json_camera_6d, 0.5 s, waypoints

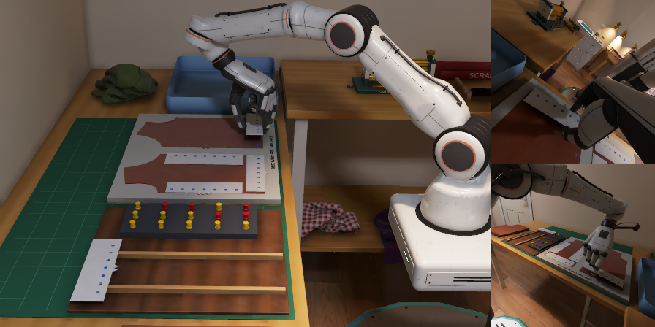R 25 -108 1814, 0 92 40, 100 0 0, 24, tips 22 35 176, 21 96 178, 10 64 89, -14 60 80, -31 60 73. Base. Camera 785, 1 -89 -46
{"arm": {"position": [0.025, -0.108, 1.814], "rotation": [0.003, -0.396, 0.918, 1.000, -0.002, -0.004], "gripper": 0.024, "thumb": [0.022, 0.035, 0.176], "index": [0.021, 0.096, 0.178], "middle": [0.010, 0.064, 0.089], "ring": [-0.014, 0.060, 0.080], "little": [-0.031, 0.060, 0.073]}, "base": [0.000, 0.000, 0.000]}

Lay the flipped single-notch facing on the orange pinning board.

{"arm": {"position": [0.026, -0.102, 1.815], "rotation": [0.003, -0.388, 0.922, 1.000, -0.004, -0.005], "gripper": 0.009, "thumb": [0.022, 0.045, 0.174], "index": [0.022, 0.087, 0.176], "middle": [0.010, 0.064, 0.089], "ring": [-0.014, 0.061, 0.080], "little": [-0.031, 0.060, 0.072]}, "base": [0.000, 0.000, 0.000]}
